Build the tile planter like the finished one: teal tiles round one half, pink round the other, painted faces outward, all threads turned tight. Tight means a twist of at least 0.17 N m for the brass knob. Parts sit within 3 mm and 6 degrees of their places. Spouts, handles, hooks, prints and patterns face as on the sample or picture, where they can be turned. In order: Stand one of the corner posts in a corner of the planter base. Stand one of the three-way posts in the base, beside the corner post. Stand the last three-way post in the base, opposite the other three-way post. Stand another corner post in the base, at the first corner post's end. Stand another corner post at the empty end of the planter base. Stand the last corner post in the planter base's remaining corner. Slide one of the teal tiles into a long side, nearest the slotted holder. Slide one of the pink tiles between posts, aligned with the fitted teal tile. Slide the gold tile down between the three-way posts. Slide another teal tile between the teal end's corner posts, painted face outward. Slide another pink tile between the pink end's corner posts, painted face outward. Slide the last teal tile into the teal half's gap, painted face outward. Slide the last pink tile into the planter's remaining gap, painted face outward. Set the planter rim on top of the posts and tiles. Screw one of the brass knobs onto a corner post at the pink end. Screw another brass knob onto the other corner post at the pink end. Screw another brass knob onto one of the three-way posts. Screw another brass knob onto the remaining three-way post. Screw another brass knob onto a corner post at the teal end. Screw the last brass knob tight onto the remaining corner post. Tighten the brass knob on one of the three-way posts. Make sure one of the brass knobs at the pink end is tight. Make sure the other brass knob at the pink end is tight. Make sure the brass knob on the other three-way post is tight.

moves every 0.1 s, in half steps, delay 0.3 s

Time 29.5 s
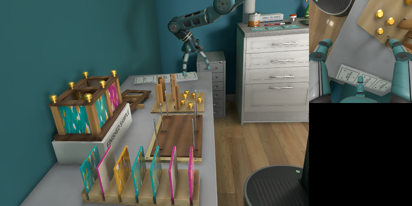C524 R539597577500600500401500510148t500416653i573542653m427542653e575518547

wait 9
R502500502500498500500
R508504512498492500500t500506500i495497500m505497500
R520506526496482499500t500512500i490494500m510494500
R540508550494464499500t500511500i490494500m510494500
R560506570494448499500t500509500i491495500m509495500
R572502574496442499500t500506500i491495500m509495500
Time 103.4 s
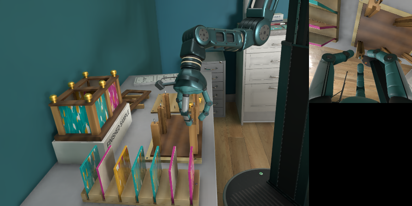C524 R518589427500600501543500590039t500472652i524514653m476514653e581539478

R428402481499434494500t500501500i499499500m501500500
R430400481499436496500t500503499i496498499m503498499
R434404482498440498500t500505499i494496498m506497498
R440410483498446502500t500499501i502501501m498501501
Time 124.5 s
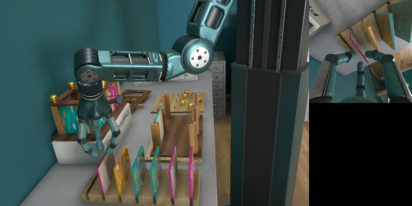C524 R451593398501598479534480408028t500478653i519511653m481511653e519537413

R500506502498502500500
R498516502t500503500i497498500m503499500
R500528502t500505500i495497500m504497500
R498534500t500505500
R500530500t500505500i495497500m505497500
R500520500t500505500i495497500m505497500
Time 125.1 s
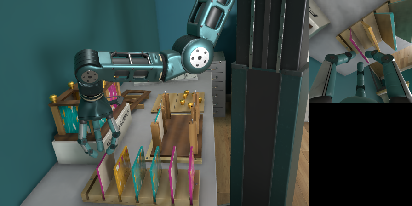C524 R451594398501598478533479408027t500478653i519511653m481511653e519538414

R500510500t500505500i495497500m505497500
Rt500505500m505497500
Rt500499500i499499499m505497500
Rt500499499m506496499
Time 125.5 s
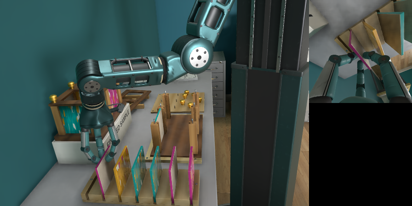C524 R451600398501598478533479408014t500485653i513507653m487508653e519537414

Rm507496498
Rt500507497i490495495m508496495
Rt500515494i480489489m517490489
Rt500520489i472484480m525486480
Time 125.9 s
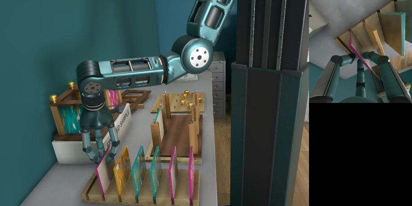C524 R451600398501598478533479408010t500486653i513508654m490506654e519537414

Rt500518489i471483478m525485479
Ri471483479
hold
hold
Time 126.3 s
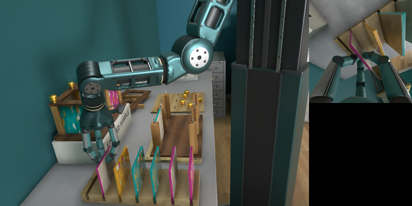C524 R451601398501598478533479408003t500492650i512507653m494504652e519537414

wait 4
R500484500
R500466500
R500438500
R500414500
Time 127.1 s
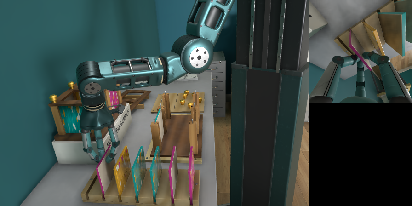C524 R451600398501598478533479408002t500493650i512507653m494503652e519537414

R500400500
R502398502
R509406518500496502500
R520418538501494504500
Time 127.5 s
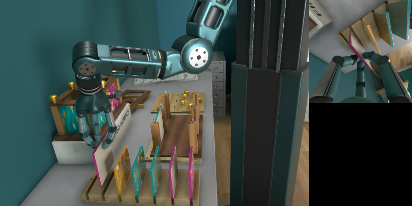C524 R451586398501598478533479408002t500493650i512507653m494503652e519537413

R537446568501494504500
R547468588503494505500
R553484599504494503500
R551488599504496501500
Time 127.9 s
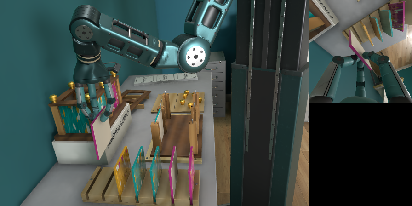C524 R453568403499598479536481409002t500493650i512507653m494503652e517537414

R552490597
R554492597504500499500
R554490597505502497500
R555490597505504495500
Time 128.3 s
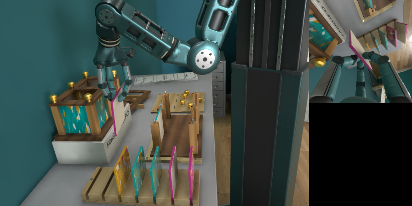C524 R464564423497598480539483410002t500493650i512507653m494503652e526541422

R556490596
R556492596503502496500
R555492597503504496500
R556492596503504496500
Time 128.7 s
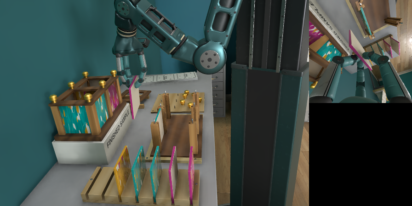C524 R475563444499598483538484409002t500493650i512507653m494503652e533543428

R555496591503504496500
R551502587503504496500
R542510573
R531514554500502498500
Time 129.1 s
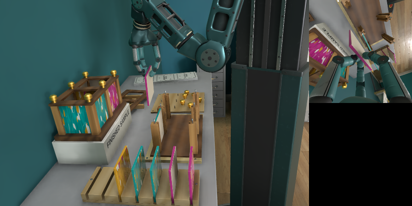C524 R487561464501599483535484408002t500493650i512507653m494503652e537544434

R517516530
R508514512
hold
hold
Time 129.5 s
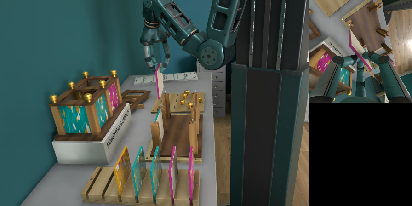C524 R495563477502599483533484407002t500493650i512507653m494503652e540544438

hold
hold
hold
hold
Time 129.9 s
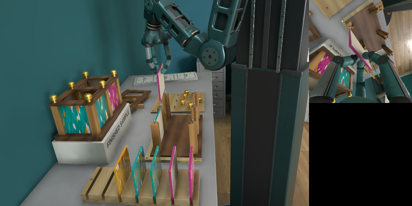C524 R495565478502599484533484407002t500493650i512507653m494503652e541544437

R500500500
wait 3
R500502500
R500506500498500500500
R500510498
R502510500498500500500
R502510500
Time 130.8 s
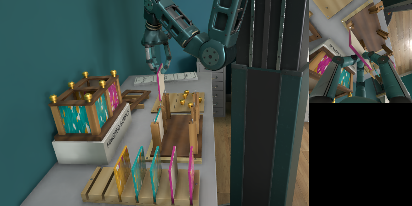C524 R495565478502599484533484407002t500493650i512507653m494503652e541545437

R500510500498500500500
R500510500
R500510502498500498500
R500510500
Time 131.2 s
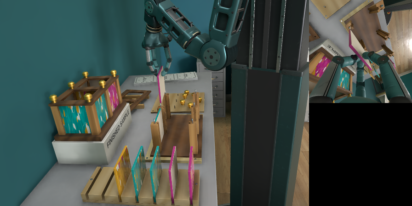C524 R495568478502598482533483407002t500493650i512507653m494503652e542545437

R500508500
R502508500
R500506500
hold
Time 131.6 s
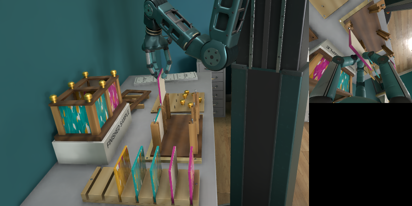C524 R495570478503598481533481407002t500493650i512507653m494503652e542545437

R500500498
R501500496
R499500496
R499502496
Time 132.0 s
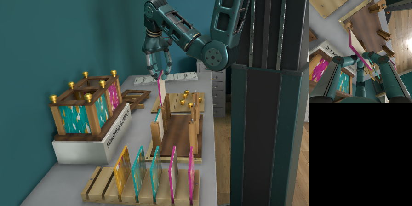C524 R495571478503598481533481407002t500493650i512507653m494503652e543545436

R500504498
R502508500
R502508502498502502500
R500506502
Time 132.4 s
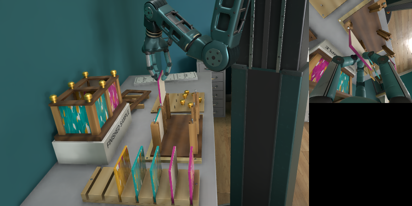C524 R495572477503598481533481407002t500493650i512507653m494503652e543545436

R500504500498500500500
hold
hold
R500498500
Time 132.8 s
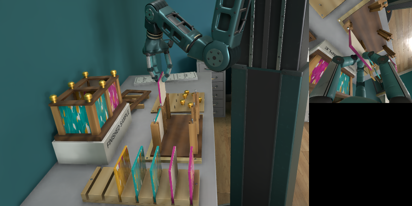C524 R495573478503598480532481407002t500493650i512507653m494503652e544545435

R500500502498500502500
R501506504496500501500
R503516507494500501500
R503524507
R501534504498500502500
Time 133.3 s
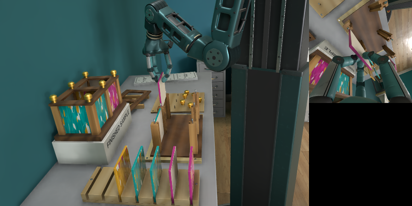C524 R495574478503598479533479408002t500493650i512507653m494503652e544545436

R500548502
R500560500
R500564500500500500500
R500560500
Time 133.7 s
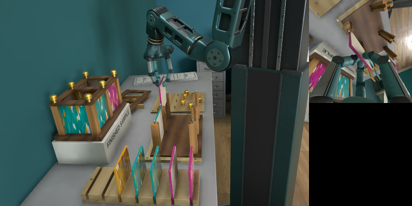C524 R496580479502597476533477408002t500493650i512507653m494503652e545545435

R500554500
R500542500
R500528500
R500516500t500513492i474485481m521488483
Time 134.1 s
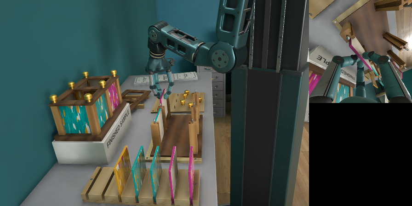C524 R496592479502597476533477408002t500493650i512507653m494503652e547546433

R502510500t500503497i485492490m509495492
R502506500t500491501i500500497m494504499
Rt500487503i505503499m488507501
R500502500t500486504i505503500m487507502
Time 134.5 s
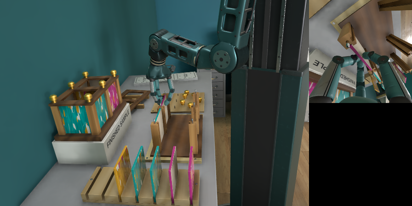C524 R495598479502597476533477408002t500493650i512507653m494503652e548546432

Ri505503501m489507502
Rt500498501i502501501m496502501
R500492500t500501500m500500501
R500478500m502499500
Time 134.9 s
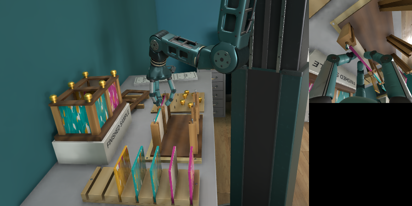C524 R496599479502597476533477408023t500480652i517510652m483510652e549546432

R496458499504500501500
R492436501510498502500
R492422499520498502500t500498500i501501500m499501500
R498422498528500501500
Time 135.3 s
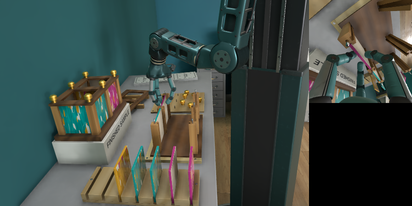C524 R496596479502597477533477408025t500480653i518510653m481511653e548546432

R505438493528502501500
R509456496522502502500
R507476497512502500500
R502490500
